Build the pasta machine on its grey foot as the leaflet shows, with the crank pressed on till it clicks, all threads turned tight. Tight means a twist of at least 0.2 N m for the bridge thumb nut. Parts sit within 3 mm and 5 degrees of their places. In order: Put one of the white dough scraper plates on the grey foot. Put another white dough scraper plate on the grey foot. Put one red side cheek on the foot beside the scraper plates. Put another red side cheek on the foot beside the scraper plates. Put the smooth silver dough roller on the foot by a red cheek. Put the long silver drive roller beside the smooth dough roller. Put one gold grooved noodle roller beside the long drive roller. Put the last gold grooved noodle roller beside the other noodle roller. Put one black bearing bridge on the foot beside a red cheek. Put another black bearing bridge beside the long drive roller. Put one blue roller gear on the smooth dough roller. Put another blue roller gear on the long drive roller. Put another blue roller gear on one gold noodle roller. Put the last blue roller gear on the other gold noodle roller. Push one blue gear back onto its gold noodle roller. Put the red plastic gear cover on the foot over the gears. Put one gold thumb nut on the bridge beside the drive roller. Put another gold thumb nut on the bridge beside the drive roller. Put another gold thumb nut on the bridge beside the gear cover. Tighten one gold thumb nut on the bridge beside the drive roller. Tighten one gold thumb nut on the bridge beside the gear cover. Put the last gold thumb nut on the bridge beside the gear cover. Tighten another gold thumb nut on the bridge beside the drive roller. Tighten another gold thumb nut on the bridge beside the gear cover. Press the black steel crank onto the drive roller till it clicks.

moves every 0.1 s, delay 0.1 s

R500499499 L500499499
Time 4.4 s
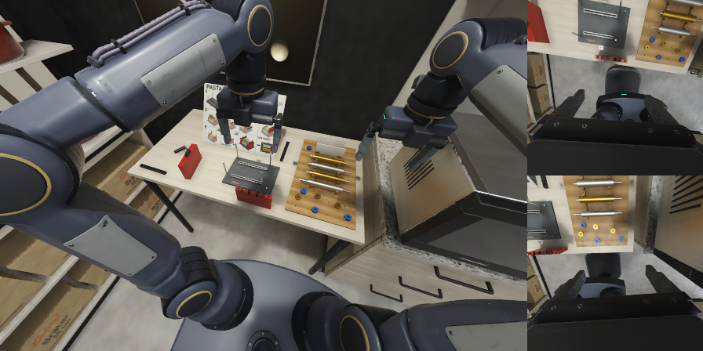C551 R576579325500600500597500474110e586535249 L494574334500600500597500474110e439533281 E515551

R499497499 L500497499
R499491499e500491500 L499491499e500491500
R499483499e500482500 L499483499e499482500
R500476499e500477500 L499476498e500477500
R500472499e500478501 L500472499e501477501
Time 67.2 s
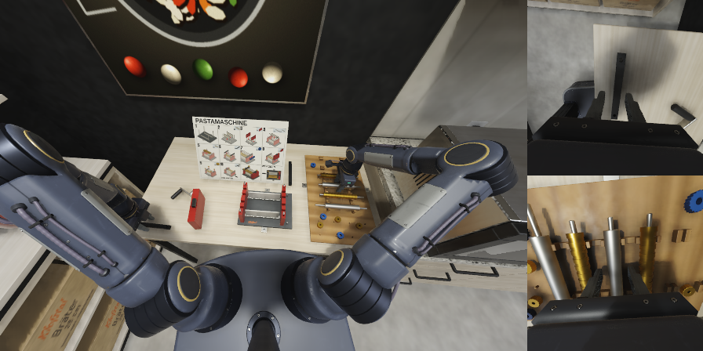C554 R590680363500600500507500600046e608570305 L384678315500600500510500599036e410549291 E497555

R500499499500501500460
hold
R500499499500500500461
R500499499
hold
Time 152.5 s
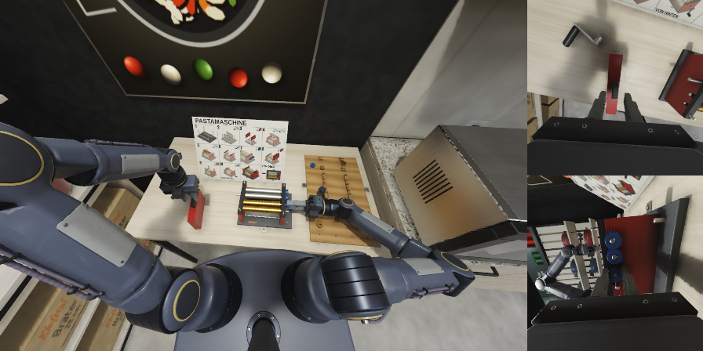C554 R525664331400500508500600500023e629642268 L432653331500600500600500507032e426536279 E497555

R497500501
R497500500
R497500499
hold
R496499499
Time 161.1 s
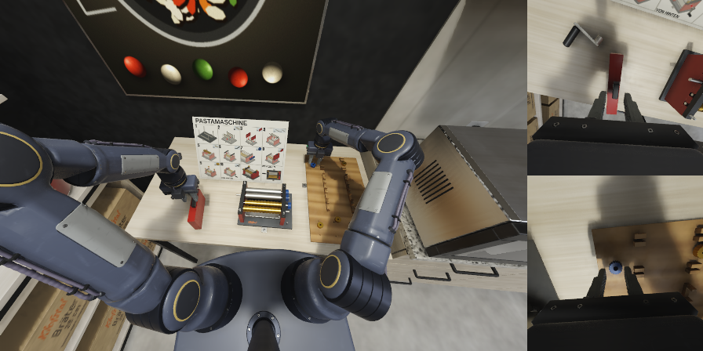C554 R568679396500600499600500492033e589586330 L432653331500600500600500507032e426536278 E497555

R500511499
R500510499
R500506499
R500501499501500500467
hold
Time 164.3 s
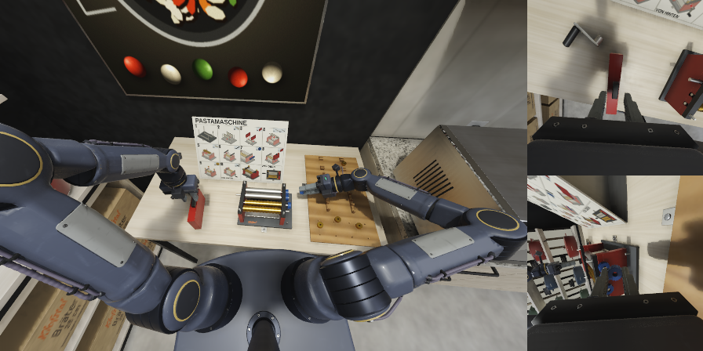C554 R540663344410543507543590496024e632605280 L432653331500600500600500507032e426536278 E497555

R486490469501500519500e508543466
R487491469502500518500e504541467
R487491470502499518500e501540468
R487492471501499518500e497540471
R489498476501500515500e495535476
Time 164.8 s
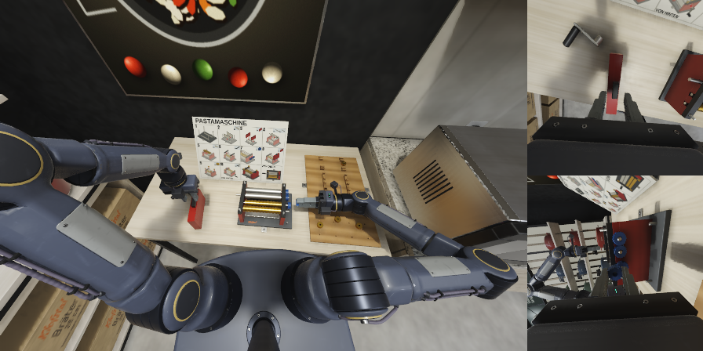C554 R534659328401510508510599499024e634627263 L432653331500600500600500507032e426536279 E497555

R491505482501500511500
R492513489
R494517495
R497512498500500500500
hold
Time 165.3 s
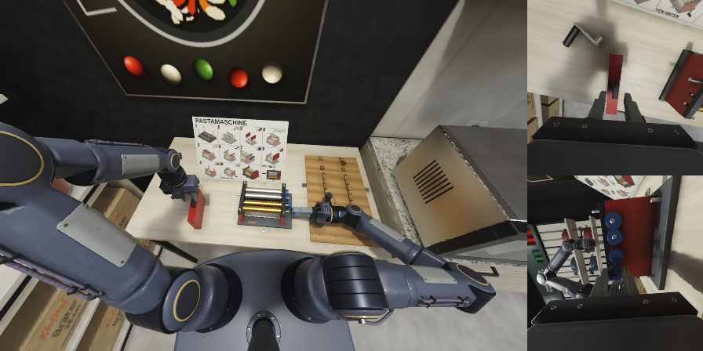C554 R530664323400500508500600500024e632637259 L432653331500600500600500507032e426536279 E497555

hold
R499499499
hold
R497499499
R495499499
R494499499
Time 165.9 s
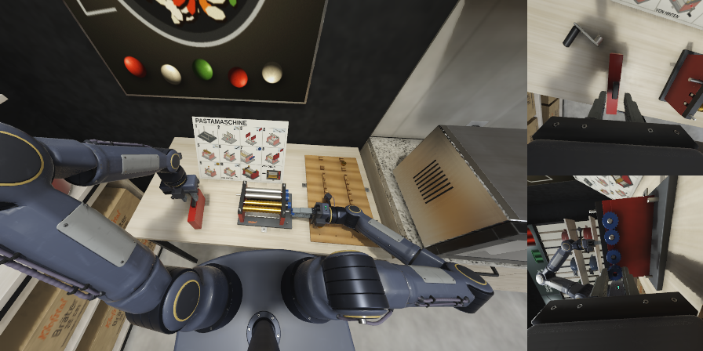C554 R530665323400500508500600500024e631638259 L432653331500600500600500507032e426536279 E497555

R494499500
R494499500
R494499499
R495500499
R495500500
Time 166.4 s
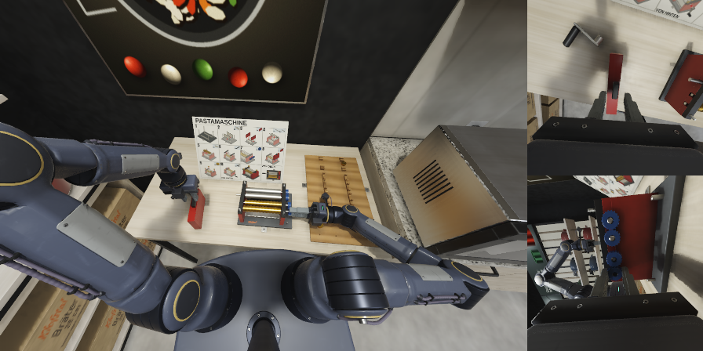C554 R527664323400500508500600500024e631639261 L432653331500600500600500507032e426536279 E497555

R494499500
R494499499
hold
hold
hold
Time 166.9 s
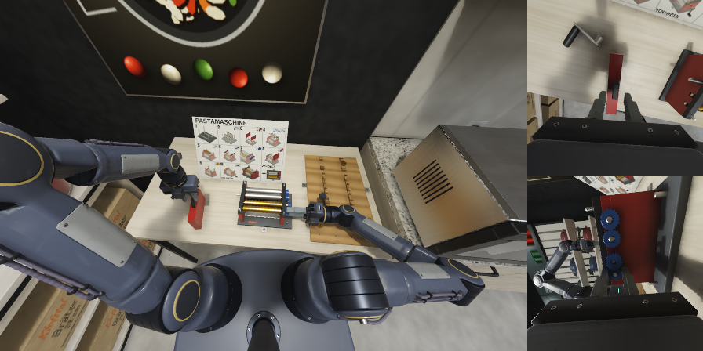C554 R524664324400500508500600500024e631640262 L432653331500600500600500507032e426536279 E497555

R500499499500499500513
hold
hold
hold
hold
R500500499
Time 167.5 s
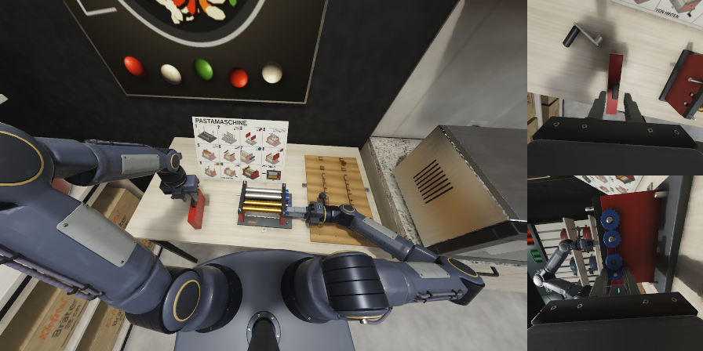C554 R525664324400500507500600500037e631639263 L432653331500600500600500507032e426536279 E497555

hold
R500500500
R502499505
R504499511
R506500514
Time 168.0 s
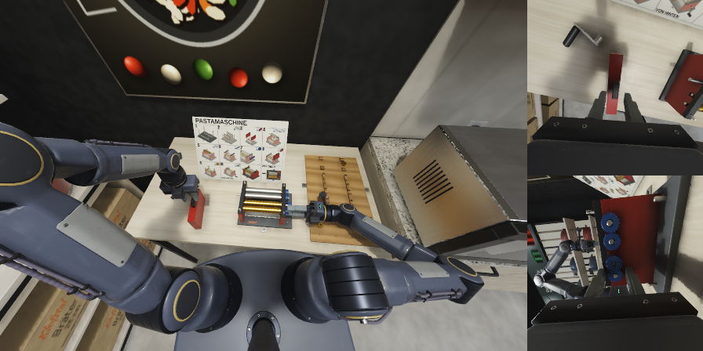C554 R525664325400500507500600500037e631639264 L432653331500600500600500507032e426536279 E497555

R505499513501500500500
R503499507
R500499502500501500463
R500500499
hold
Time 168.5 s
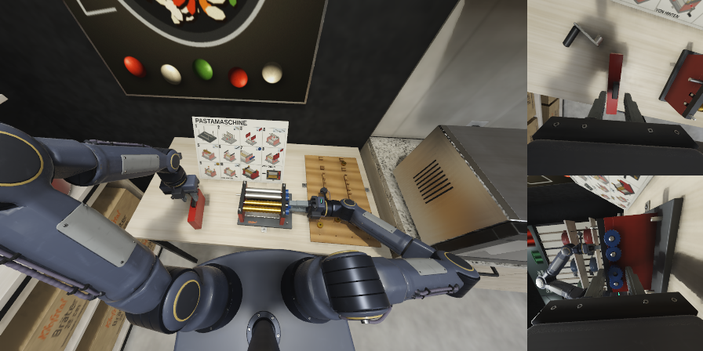C554 R527664330400500508500600500037e631639266 L432653331500600500600500507032e426536279 E497555

hold
R499499499
hold
hold
hold
hold
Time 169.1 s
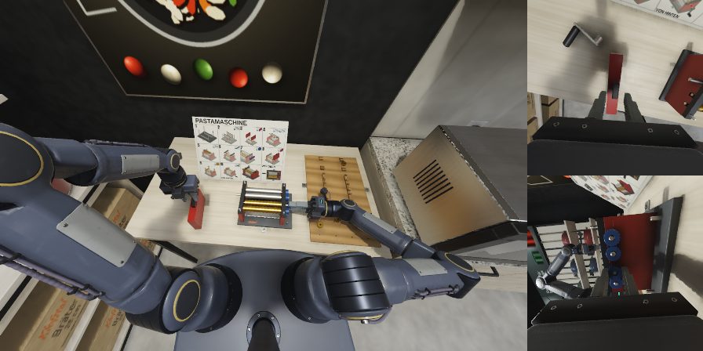C554 R527664330400500508500600500023e631639266 L432653331500600500600500507032e426536279 E497555

hold
R499500499
R497499500
R495499500
R494499499
R495500499
hold
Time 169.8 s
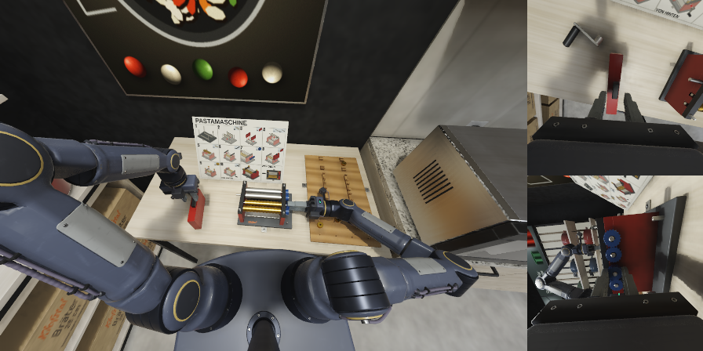C554 R525664330400500508500600500023e630640268 L432653331500600500600500507032e426536279 E497555

hold
hold
R501499499 L512502506500502497500
R501499499500500500510 L525506513500503494500
L537509520500505492500
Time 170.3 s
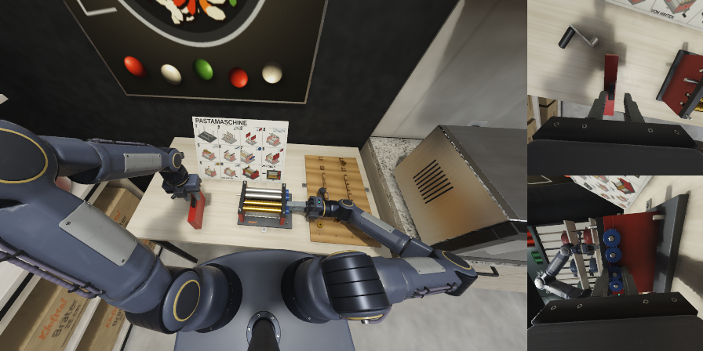C554 R525664330400500508500600500023e630640268 L437654334504600499600496505032e427537282 E497555

L545510525500506490500
L549510526500506489500
L548510525501506489500
L542511521501506490500
R500499499 L534511515501505492500
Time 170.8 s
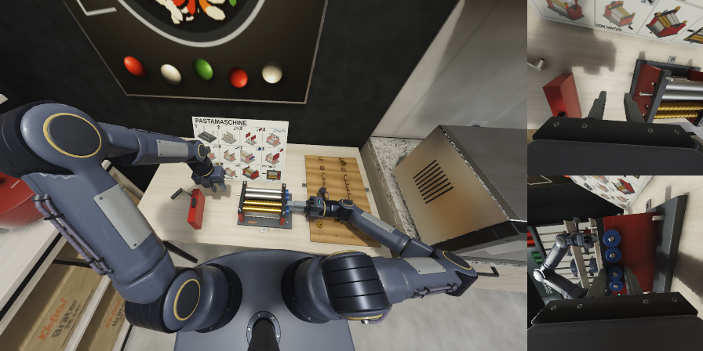C554 R525664330400500508500600500033e630640267 L459659346520598498598480495032e429543296 E497555

L525511509
R501499499 L517510504
R505500498 L514510500500500499500
R510500498e501498494 L512510499
R511499498e501498493 L506506499
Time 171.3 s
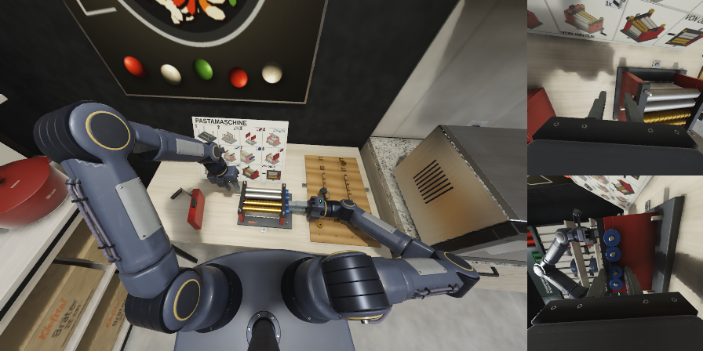C554 R527665330400500508500600500033e631639267 L471665349526597497596474492032e432548305 E497555

R510497498e501496496 L502502499
R505490499e503493496
R501485499e502492500
R497487499e502494501
R496493499e501497502
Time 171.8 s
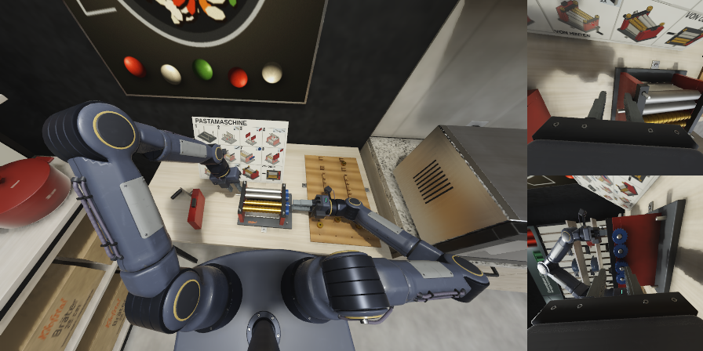C554 R530661330400500508500600500033e632637264 L472667349526597498596474492032e433549307 E497555

R495496499e500500502
R496498499e499501503
R497499500e499502503
R497500500e499502502
Re500501500
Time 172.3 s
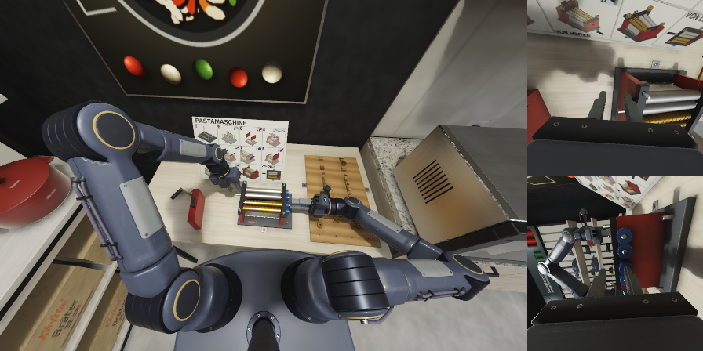C554 R529659330400500508500600500033e632636265 L472667349526597498596474492032e433549306 E497555

hold
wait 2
R499499499 L500499499
R498499499 L501499499
L502499499
hold
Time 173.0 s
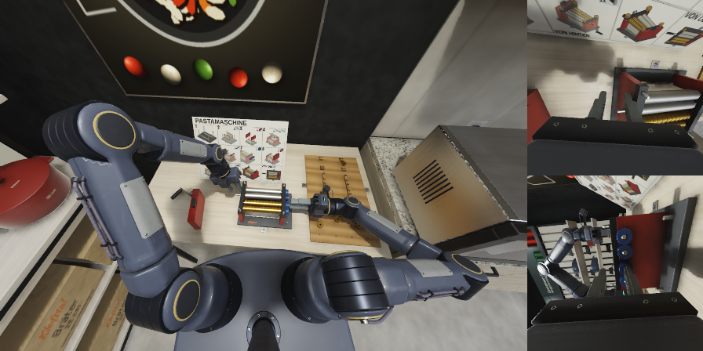C554 R528659330400500508500600500033e632636265 L472667349526597498596474492032e433549306 E497555

L501500499
L501500499
hold
L501500499
L502500499
hold
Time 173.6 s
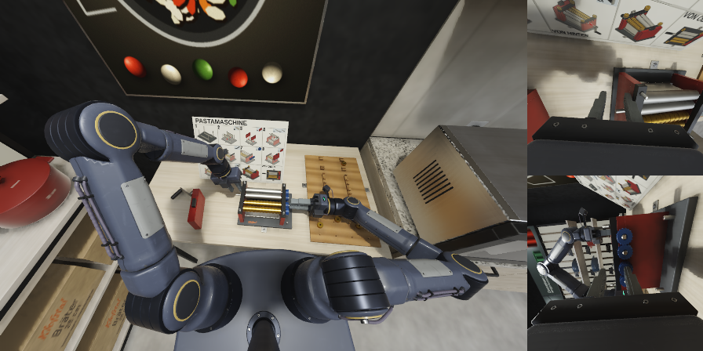C554 R528659330400500508500600500033e632636265 L473667349526597498596474492032e434549307 E497555

L502500499
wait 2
R510499499500500498513 L490493499
R520499498499501496500 L478486497
R522498499497503491500 L463482490500498504500
R516498500495504486500 L455483482500496507500
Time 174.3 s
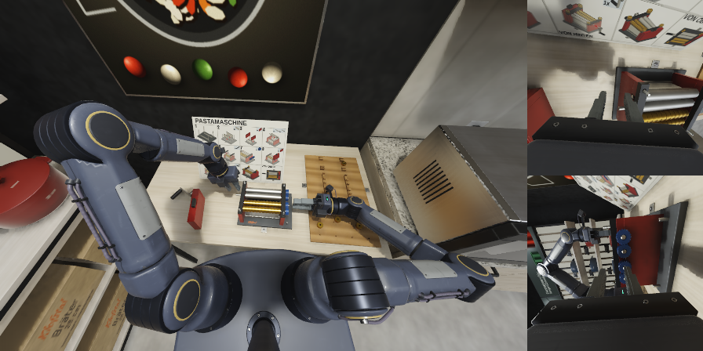C554 R534659330401504509504600498033e633629262 L467663349525597498596474492032e430546301 E497555

R515498501494504483500 L451484478500494509500
R515498501493505483500 L450486474500493510500
R516497501494505483500 L452488473500494511500
R516497501494505483500e496449500 L454488474500494511500
R517497502494505483500 L460489478500495509500
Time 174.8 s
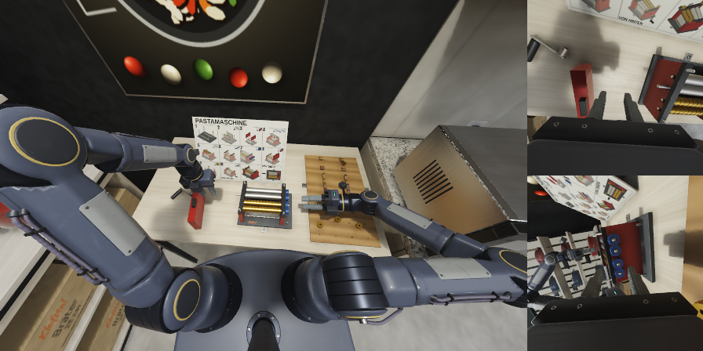C554 R543658331408535515533593486046e634601262 L442656337509600500600491503032e427538284 E497555

R517497501494505483500 L470492483500496507500
R517497501494504483500 L484496490
R518497501493505482500
R517497500494505483500 L498500499
R517497500494505483500
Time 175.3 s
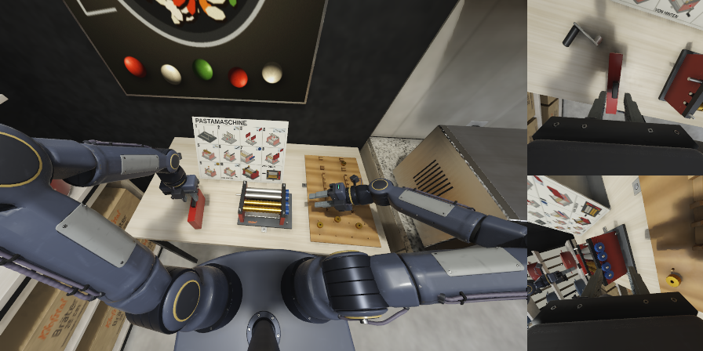C554 R552657332425565517559576471046e625573265 L432653331501600500600499507032e426536279 E497555

R518497500494505483500
R518496500494505483500
R519495500494505483500
R519495500494505483500
R520495500493505482500
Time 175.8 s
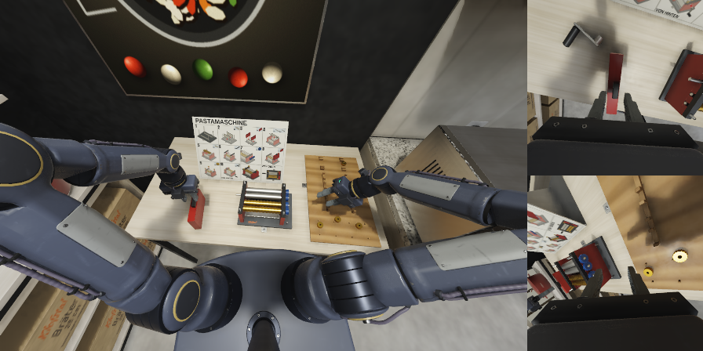C554 R562655332450586514575551458046e609552268 L432653331500600500600500507032e426536279 E497555

R520495499493505482500
R520495499494505482500
R519495499494504483500
R519494499493504483500
R519494499494505483500
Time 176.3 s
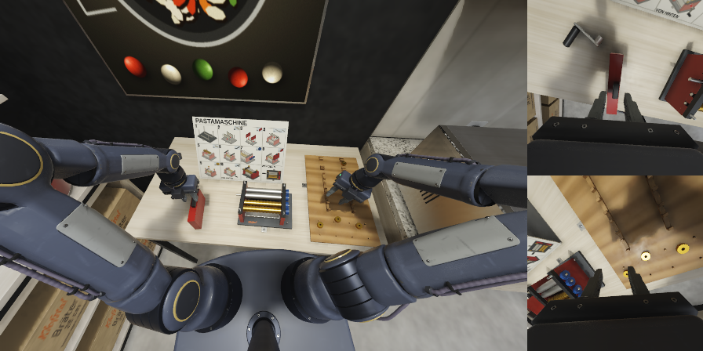C554 R573653332481598506582519447046e597543272 L432653331500600500600500507032e426536279 E497555

R516495499496504486500
R512496499497503490500
R506497499498502495500
hold
hold
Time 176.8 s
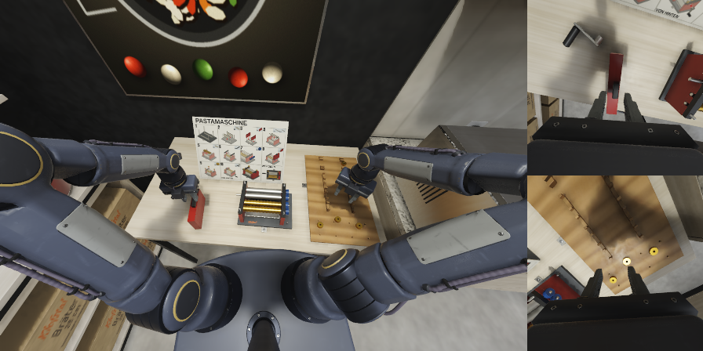C554 R579651333500600500581500441046e595542274 L432653331500600500600500507032e426536278 E497555

hold
L500507499
L500513499
L500515499
L500513499
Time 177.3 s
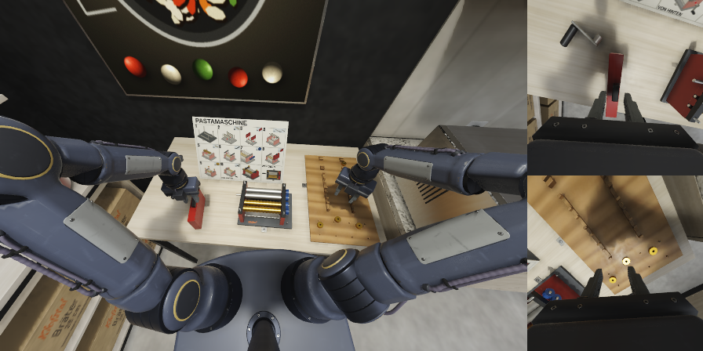C554 R579651333500600500581500441046e595542274 L432657331501600500600500507032e426537282 E497555

L500512498
L499510498
L499506499
L500502499500500500468
hold
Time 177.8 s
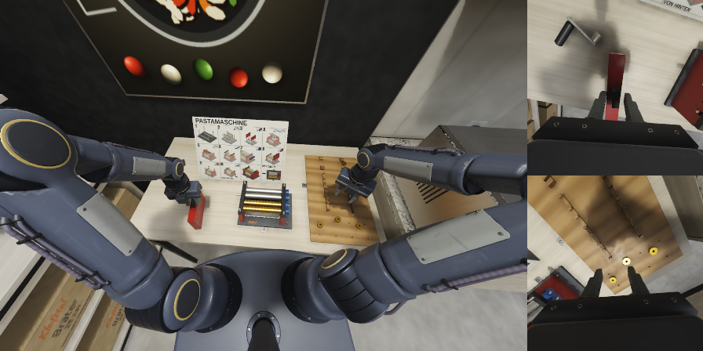C554 R579651332500600500581500441046e595542274 L432662331501600500600500507032e427539286 E497555

hold
hold
hold
hold
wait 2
L500497500
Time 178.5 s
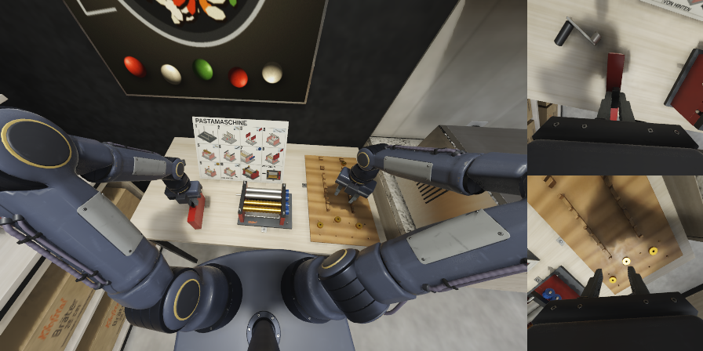C554 R579651333500600500581500441046e595542274 L432662331500600500600500507012e427539286 E497555

L501487500
L505475501
L518468504500501500500
L531466508500502500500
L539469511500502500500
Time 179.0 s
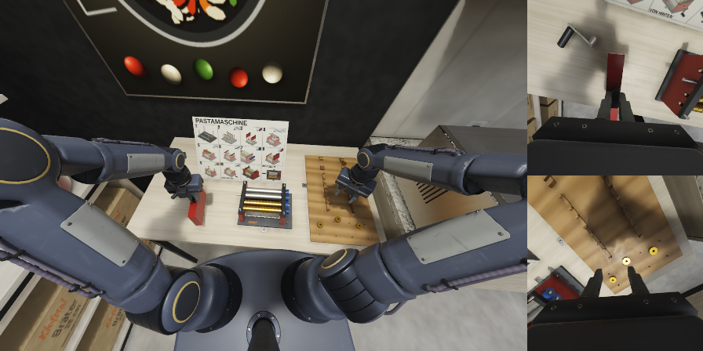C554 R579651333500600500581500441046e595542274 L439650333500600500600500506012e428535279 E497555

L543471512500502500500
L544473512500502500500
L544473512500502500500
L544473511500502500500
L545474511501503499500
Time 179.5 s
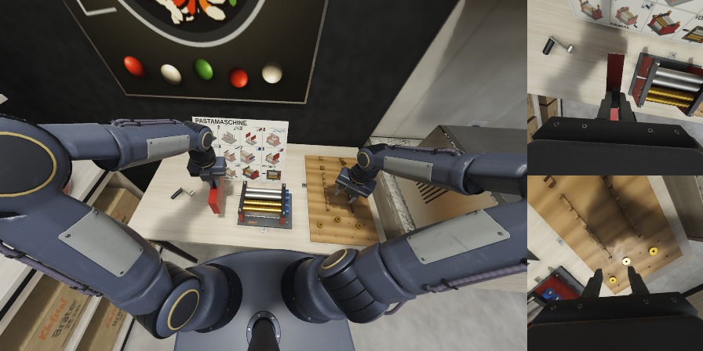C554 R579651333500600500581500441046e595542274 L462635340500600499600500502012e435534280 E497555

L546477508501503499500
L548480505500502500500
L549485500500502500500
L551489497500503500500
L552494493
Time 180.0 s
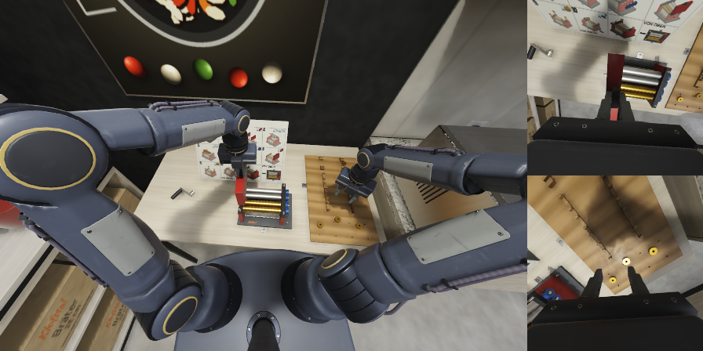C554 R579651332500600500581500441046e595542274 L485626342500600500600500498012e443534284 E497555

L552497491500502499500
L550499489500502499500
L551499488501502499500
L551499488501502500500
L548500488500503500500
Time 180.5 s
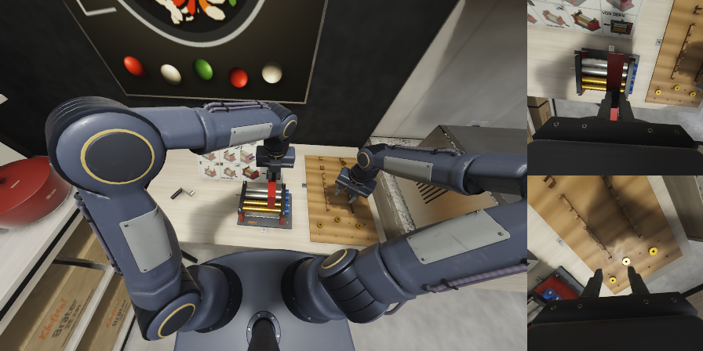C554 R579651332500600500581500441046e595542274 L516625337500600500600500494012e461537289 E497555

L539505490
L530510493
L517515496500501499500
L506517498
L500512499
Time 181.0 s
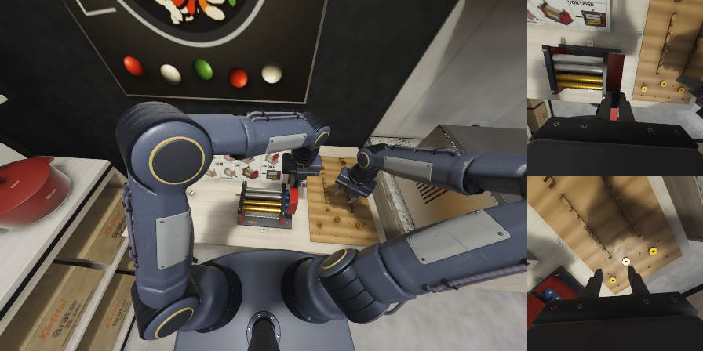C554 R579651332500600500581500441046e595542274 L530631334500600499600500492012e470540292 E497555

hold
hold
hold
L498507498
L497515498
L497522498
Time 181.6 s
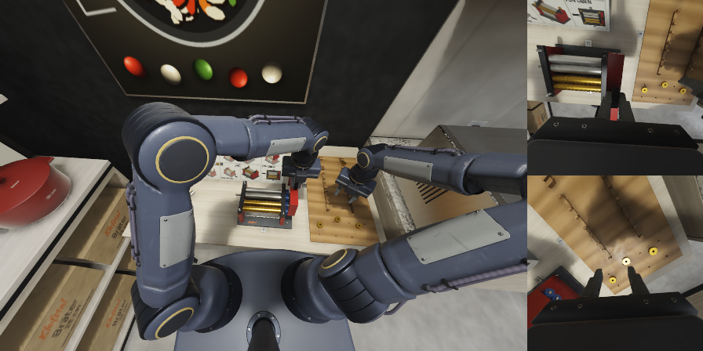C554 R579651332500600500581500441046e595542274 L530635334500600499600500491012e472542293 E497555

L497523499
L497525499
L498524499
L499522498
L499520499
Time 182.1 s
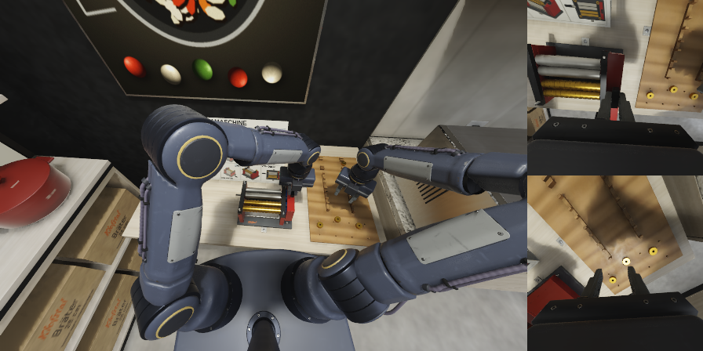C554 R579651332500600500581500441046e595542274 L529648334500600499600500492012e476545297 E497555

L499515499
L498511499
L499508499
L499506499
L499506499
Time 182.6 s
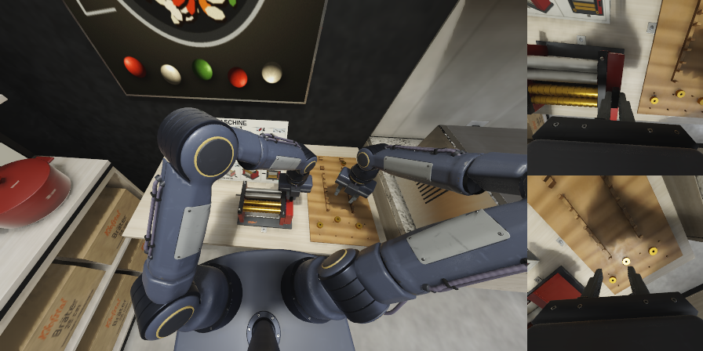C554 R579651332500600500581500441046e595542274 L529655334500600499600500492012e478547299 E497555

L499506499
L499506499
L499505499
L499503499
hold
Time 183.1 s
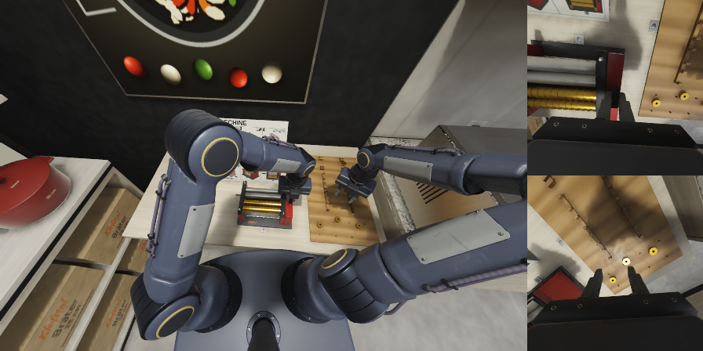C554 R579651332500600500581500441046e595542274 L529659334500600499600500492012e479549300 E497555

hold
R493508493e505504503 L499500499500500500510
R486518486500499500500 L499500499500500500507
R480526480
R475531476500499499500
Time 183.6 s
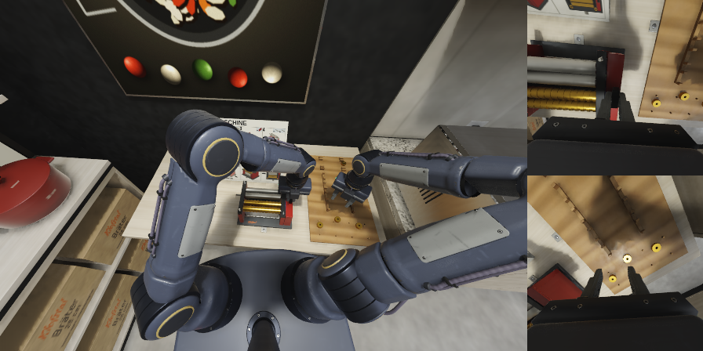C554 R575656329500600500581500442046e596544276 L529659334500600500600500492012e479549300 E497555

R473535473500499499500 L499499499
R474533475500499500500 L499497499
R477528478500499501500e506517528 L499486499
R483520484e505514523 L496475499501500500527
R490510490e502508513 L482472500
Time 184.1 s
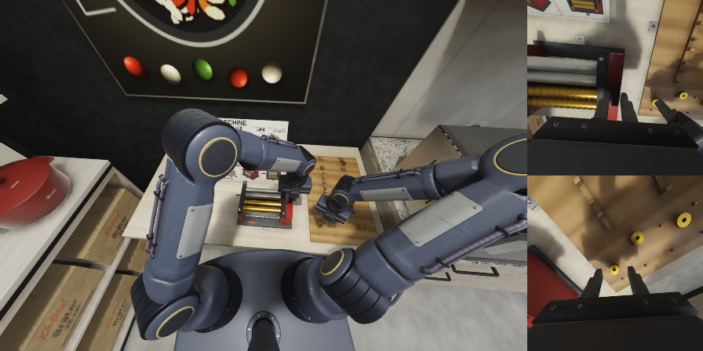C554 R562674316500600499582500443046e600552291 L528654334500600500600500492019e477547298 E497555

L465478502
L452488504
L448497505
L447501505
R500500499 L447501504
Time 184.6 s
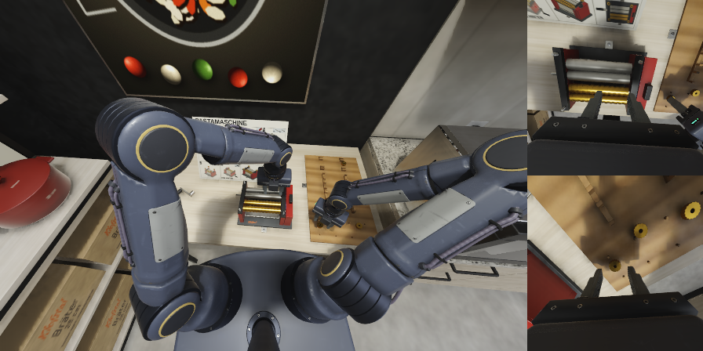C554 R561675316500600499582500443046e600552292 L506648336500600500600500492046e460540295 E497555

L446501504
L446501505
L447501505
L446501505
L446502505
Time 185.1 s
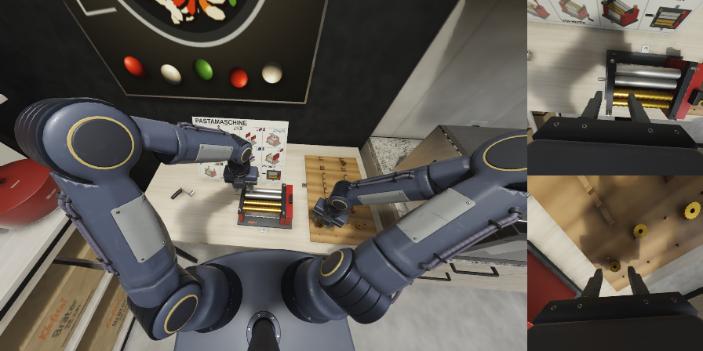C554 R562675316500600499582500443046e600552292 L477649339500600500600500491046e444538291 E497555

L447502504
L448501504
L447501504
L447501505
L448501505
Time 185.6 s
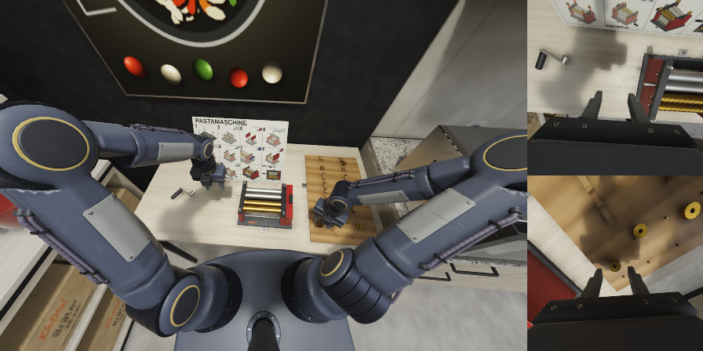C554 R562675316500600499582500443046e600552292 L452650342500600500600500491046e434538288 E497555

L447501505
L448501505
L458501503
L469500502
L484500501
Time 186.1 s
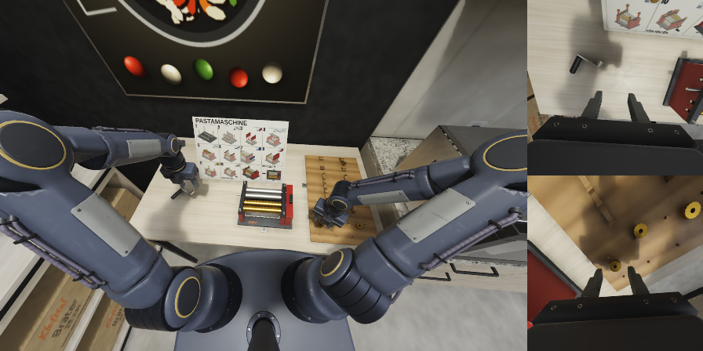C554 R562675316500600499582500443046e600552292 L426651345500600500600500491046e424540286 E497555

hold
L500500499
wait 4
R501500499 L501499499
hold
hold
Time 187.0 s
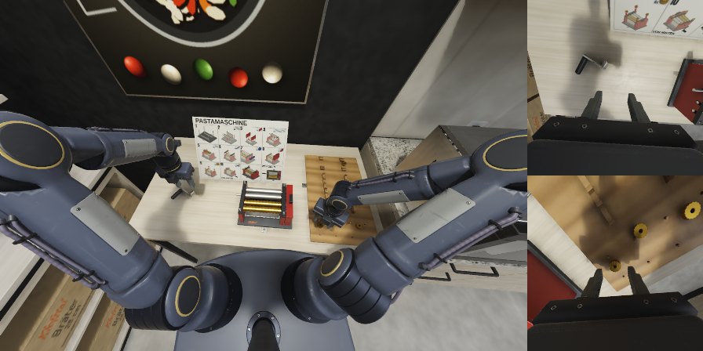C554 R562675315500600499582500443046e600552292 L425651345500600500600500492046e424540286 E497555

hold
R500508499
R500517499
R500519499500499500500
R500515500
